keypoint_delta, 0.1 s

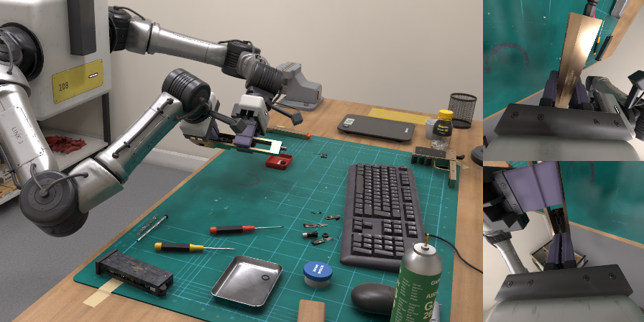R -52 424 1180, 25 71 66, -24 70 -67, 2. L 29 450 1180, -24 70 -67, -24 -71 -66, 22. Base. Camera 554, 2 38 92, 100 -5 0

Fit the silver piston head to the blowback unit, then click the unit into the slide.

R488479466509473526491527475 L509496502498517516496497500
